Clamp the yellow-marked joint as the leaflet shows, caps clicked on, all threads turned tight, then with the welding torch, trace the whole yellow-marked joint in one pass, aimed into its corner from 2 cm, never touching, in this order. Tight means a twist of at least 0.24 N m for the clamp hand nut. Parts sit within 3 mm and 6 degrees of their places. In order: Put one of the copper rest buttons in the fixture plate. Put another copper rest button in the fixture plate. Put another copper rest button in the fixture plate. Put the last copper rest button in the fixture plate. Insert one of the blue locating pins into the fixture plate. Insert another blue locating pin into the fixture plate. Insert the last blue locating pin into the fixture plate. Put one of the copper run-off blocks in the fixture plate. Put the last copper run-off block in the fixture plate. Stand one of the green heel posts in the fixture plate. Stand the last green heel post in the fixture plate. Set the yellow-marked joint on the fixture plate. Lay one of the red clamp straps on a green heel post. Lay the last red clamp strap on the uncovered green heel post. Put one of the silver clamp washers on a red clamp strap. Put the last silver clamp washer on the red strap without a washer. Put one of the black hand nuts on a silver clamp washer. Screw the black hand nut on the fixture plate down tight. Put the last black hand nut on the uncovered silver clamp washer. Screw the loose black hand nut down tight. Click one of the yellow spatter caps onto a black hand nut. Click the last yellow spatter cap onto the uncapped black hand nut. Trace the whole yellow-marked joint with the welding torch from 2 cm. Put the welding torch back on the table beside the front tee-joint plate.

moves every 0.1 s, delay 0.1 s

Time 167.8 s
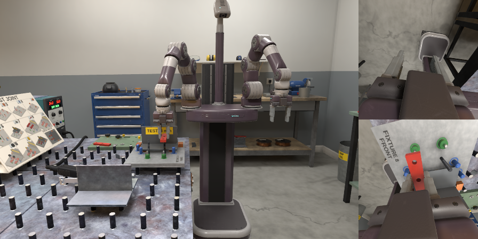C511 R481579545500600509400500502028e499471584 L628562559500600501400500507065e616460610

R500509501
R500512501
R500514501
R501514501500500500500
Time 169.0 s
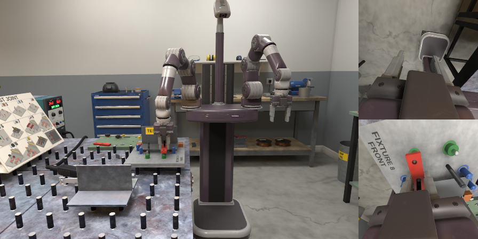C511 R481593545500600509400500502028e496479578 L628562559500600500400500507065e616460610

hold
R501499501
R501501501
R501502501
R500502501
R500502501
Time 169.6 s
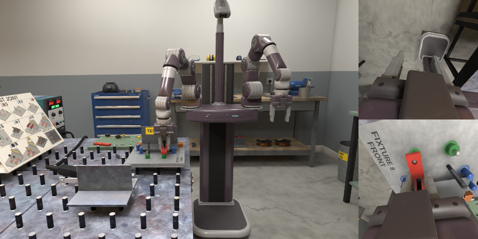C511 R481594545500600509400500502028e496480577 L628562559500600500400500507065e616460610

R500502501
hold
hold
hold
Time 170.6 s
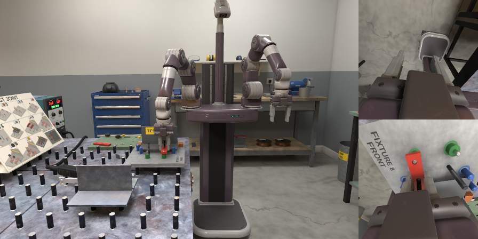C511 R481594545501600509400500502028e496480577 L628562559500600501400500507065e616460610

hold
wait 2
R499501501
R499499501
hold
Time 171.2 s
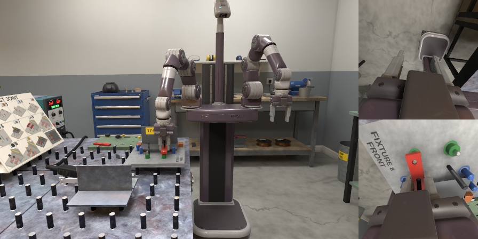C511 R481594545500600509400500502028e496480577 L628562559500600500400500507065e617460610

hold
R500500501
R500501501
R500501501
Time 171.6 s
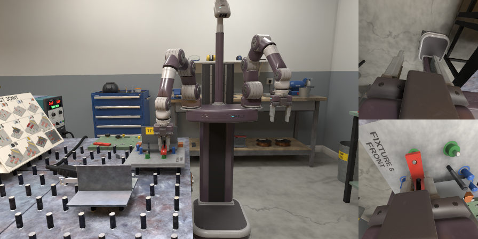C511 R481594545501600509400500502028e496480577 L628562559500600501400500507065e616460610

hold
hold
R500500501500500500512
hold
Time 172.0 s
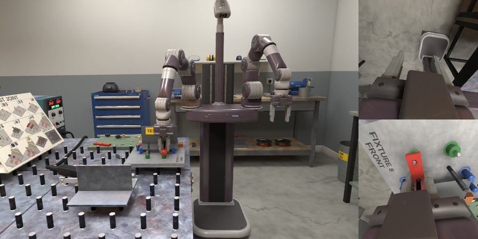C511 R481595545500600509400500502028e496481577 L628562559500600500400500507065e616460610

hold
hold
R500494501
R500484501
R500475501
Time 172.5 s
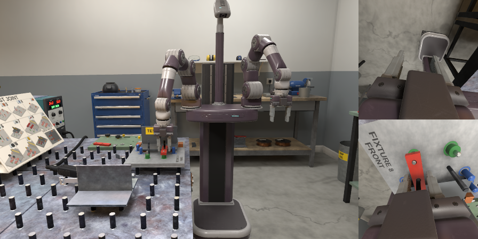C511 R481594545500600509400500502040e496480577 L628562559500600501400500507065e616460610

R501469502
R499467503500501500500
R496468504500503500500
R488474510501506501500
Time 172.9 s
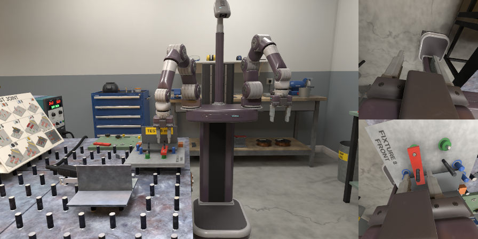C511 R480583545500600508400500503040e498473583 L628562559500600501400500507065e616460610

R479481517500510502500
R470486525500515502503
R463487531500519503500
R458486534500521503500
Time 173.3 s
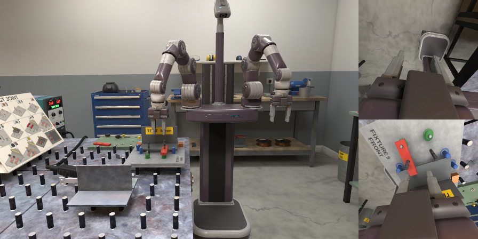C511 R472574551500600508401498517042e496468590 L628562559500600501400500507065e617460610

R457486536499522503500
R456487536499522504500
R456488536500522504500
R456493536500522504500
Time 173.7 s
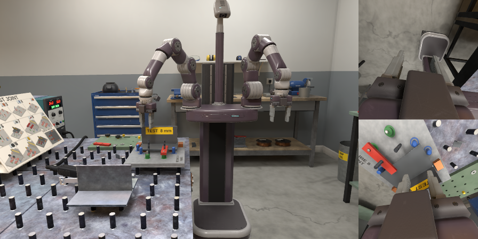C511 R455569565498600507411495546043e490464599 L628562559500600501400500507065e617460610

R456498536499523504500
R456505535499523504500
R457513534499522504500
R458519534499521504500
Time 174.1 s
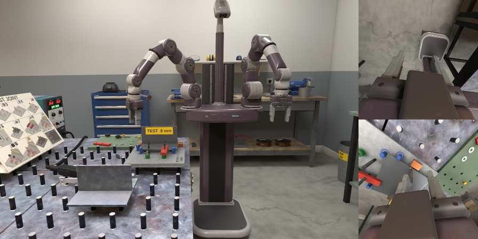C511 R437568580496600506431493572043e483465606 L628562559500600500400500507065e617460610

R458521534499520504500
R459522533499520504500
R459522533498521504500
R459522533498521504500
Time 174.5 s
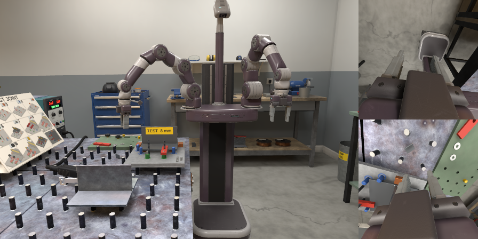C511 R420577593494600506455492589043e470472610 L628562559500600500400500507065e617460610

R459522533498521504500
R459522533498521504500
R459522533498520504500
R459522533498520504500
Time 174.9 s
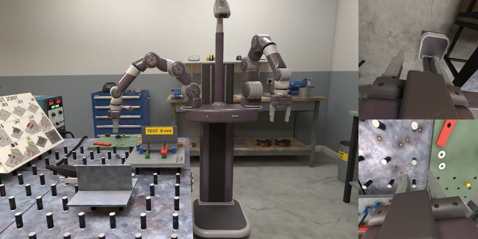C511 R403586607492600505484494599043e458482616 L628562559500600500400500507065e617460610

R459522533497521504500
R460522532497520504500
R462521531498519504500
R468518526498517503500
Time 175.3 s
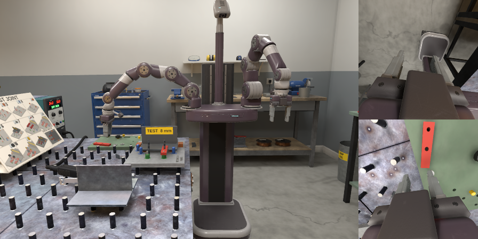C511 R386595620490599504513497599043e448497623 L628562559500600500400500507065e617460610

R476513519498513503500
R486508512499507502500
R494503505500503502500
hold
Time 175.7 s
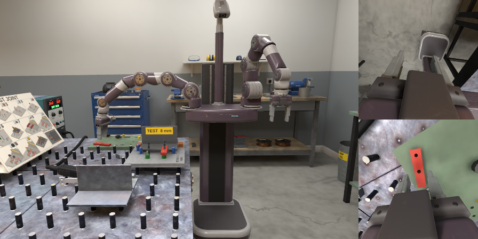C511 R376601629488599504531500595043e442508628 L628562559500600500400500507065e617460610

hold
hold
hold
R500505501
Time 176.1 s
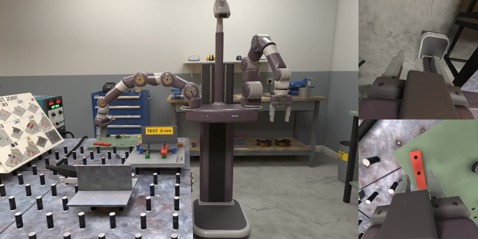C511 R375601629487599504532500595043e442509628 L628562559500600500400500507065e617460610

R500512501
R501517501
R501519500
R500516500
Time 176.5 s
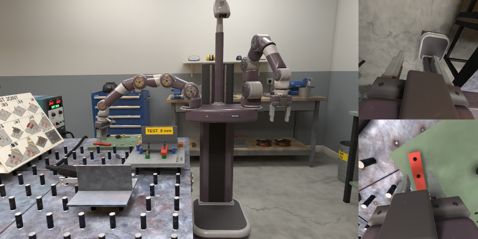C511 R375607629487599504532500595043e441512628 L628562559500600500400500507065e617460610

R501512500500499501473
R501506500
R501502500500500500500
hold
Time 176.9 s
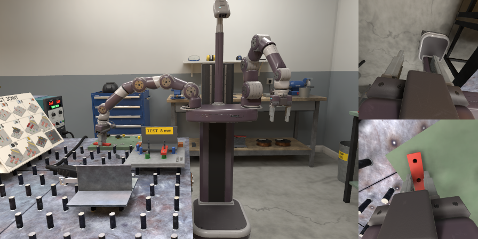C511 R375611629486599504531500595028e441516628 L628562559500600500400500507065e617460610

R501499500
R502492499500499500500
R505484497500498500500
R511478490500494499500
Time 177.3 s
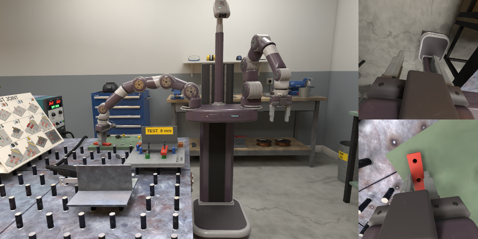C511 R375610629487599504530500595028e441516628 L628562559500600500400500507065e617460610

R519476482500489499500
R527474474501483498500
R534473468501479498500
R538472464501478497500
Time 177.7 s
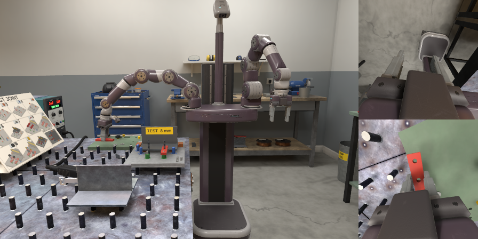C511 R383601620487599503512499599028e445503625 L628562559500600500400500507065e617460610

R539472463500477497500
R539472463500477497500
R538472464500477498500
R538472464500477498500
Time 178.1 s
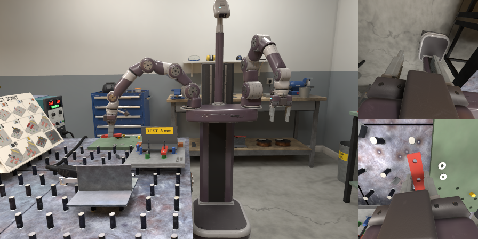C511 R399590605490599499480499598028e454488617 L628562559500600500400500507065e617460610

R539472464500476498500
R539472463499476498500
R538472463499476498500
R538472464499477499500
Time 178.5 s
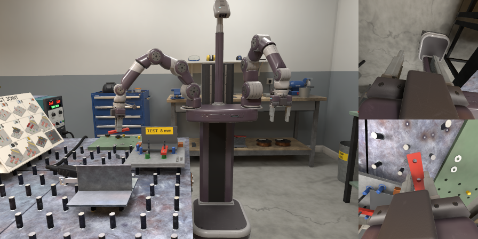C511 R414579590492600496449500586028e466476611 L628562559500600500400500507065e616460610

R539472464499477499500
R540474463499476499500
R540477462499475499500
R541484461498475500500
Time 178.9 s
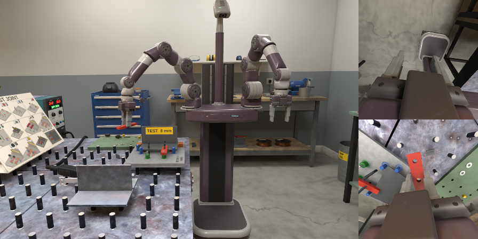C511 R430569575495600493423500564028e477468607 L628562559500600500400500507065e616460610

R542492460498474500500
R543503460498474500500
R541510461498475500500
R539517464498477501500
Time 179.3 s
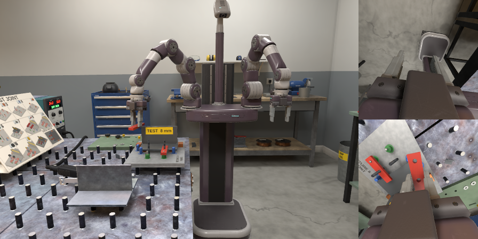C511 R447568559497599490405501533028e486465602 L628562559500600500400500507065e616460610

R535519467498479501500
R528517475498483500500
R519511483498488500500
R510505491498494500500
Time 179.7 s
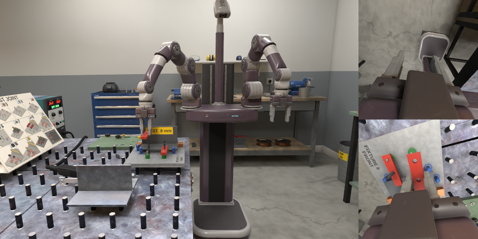C511 R459576546499599487400500506028e489469593 L628562559500600501400500507065e616460610

hold
hold
hold
R501500500
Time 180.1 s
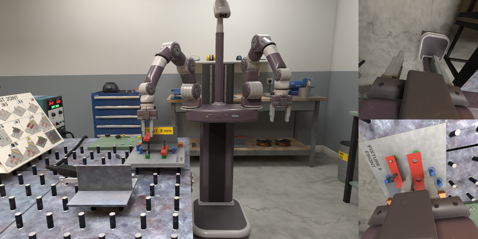C511 R461577545500599486400500503028e490470592 L628562559500600500400500507065e616460610

R501502500501499500500
R501503500
R501503501
R501505502
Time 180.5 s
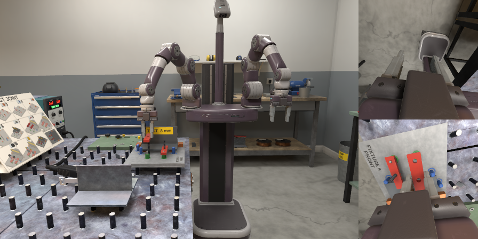C511 R461579544500599487400500502028e489471591 L628562559500600501400500507065e617460610

R501506502
R500508501
R500511501
R500514501
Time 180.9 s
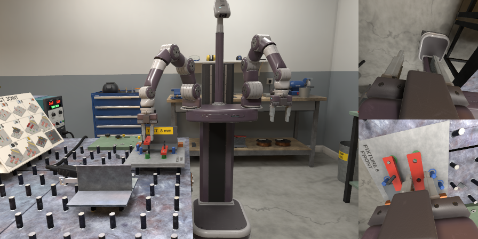C511 R461582544500599487400501502028e488473590 L628562559500600500400500507065e617460610

R501514501
R501514501
R501513501
R501511501
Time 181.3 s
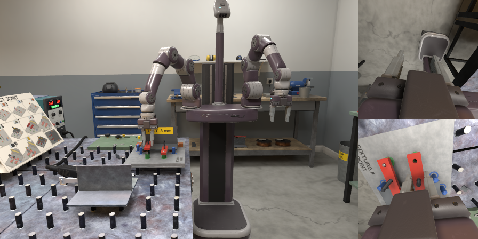C511 R461589544500599487400501502028e486477587 L628562559500600500400500507065e616460610

R501507502
R501503502
hold
hold
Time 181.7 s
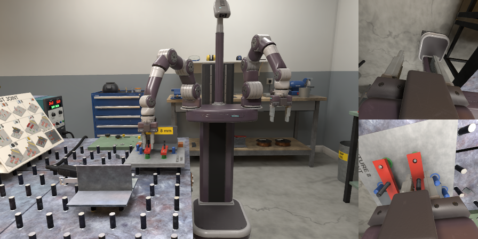C511 R461592545500599487400500502028e485479586 L628562559500600500400500507065e616460610

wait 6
R501499502
R501500502
R501501501
R501502501
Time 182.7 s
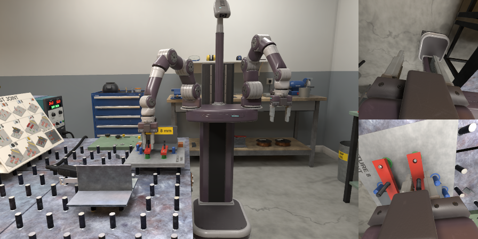C511 R461593545500599487400500502028e485479585 L628562559500600501400500507065e617460610

R500503501
hold
R500500501
hold
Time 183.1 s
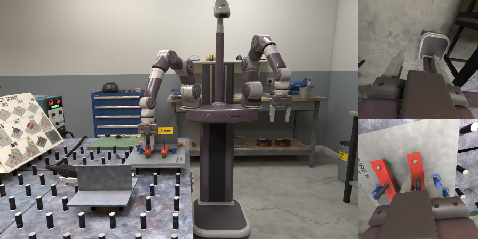C511 R461595545500599487400501502028e485480585 L628562559500600501400500507065e617460610

hold
R501499501500500500512
hold
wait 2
R500494501
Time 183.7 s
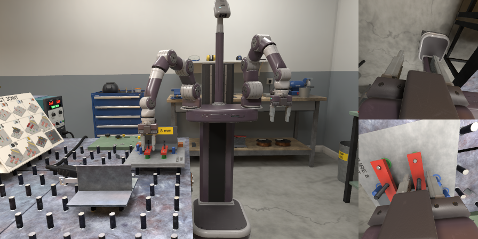C511 R461594545500599487400501502040e485480585 L628562559500600500400500507065e617460610

R500485501
R501475501
R501468501
R500467503
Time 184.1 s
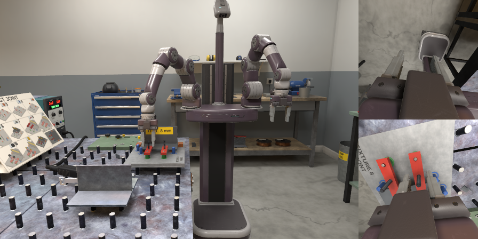C511 R461588545500599487400500502040e486477587 L628562559500600501400500507065e617460610

R497471506500501500500
R492477513501502500500
R484483521501504500500
R477485531501506499500
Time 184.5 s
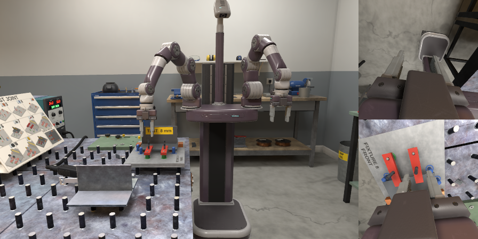C511 R459576548500599487400500504040e489470593 L628562559500600501400500507065e617460610

R471485538502507499500
R468484543503507499503
R467483544503508499500
R468486542503508499500
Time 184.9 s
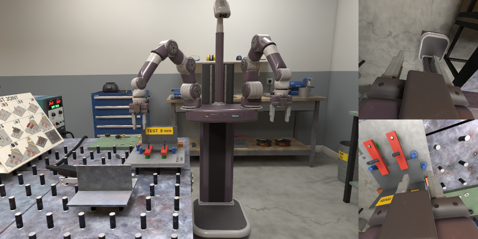C511 R447570563500599489401502514043e486466602 L628562559500600501400500507065e617460610

R471491538503507500500
R473501537503506500500
R472511536502506500500
R471520538502507500500
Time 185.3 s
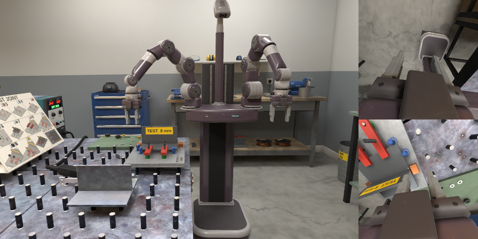C511 R435568579500600492403502523043e481465609 L628562559500600500400500507065e617460610

R470525539503507500500
R469527540503507501500
R469528541503507501500
R470528541502508501500
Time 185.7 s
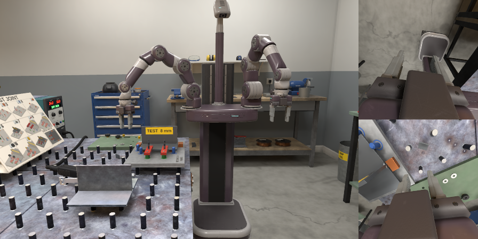C511 R422579595501600494406502533043e471472613 L628562559500600500400500507065e617460610

R470528541502508500500
R470527541503507500500
R470527541503507501500
R470526539502507501500
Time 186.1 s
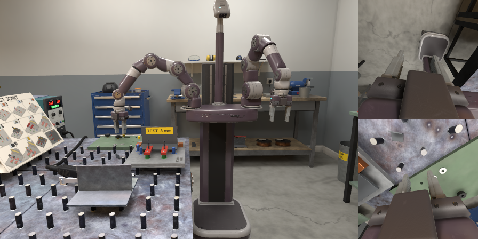C511 R410590611501600497409502542043e459482620 L628562559500600500400500507065e617460610

R471525538502507501500
R476522532502506501500
R482516524502505502500
R490510515
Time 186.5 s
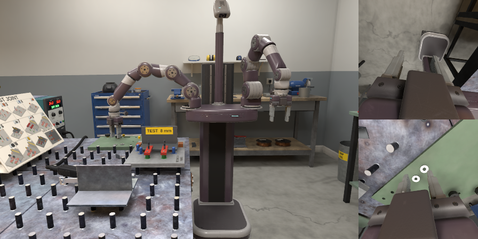C511 R399600625501600499414501551043e450494627 L628562559500600500400500507065e617460610

R496504507501501501500
hold
hold
hold
hold
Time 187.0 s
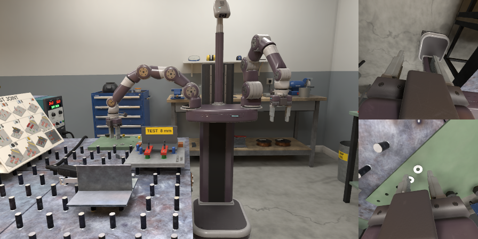C511 R397602628500600500415500552043e448497629 L628562559500600500400500507065e617460610

hold
R501499499
hold
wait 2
R500506500500500500497
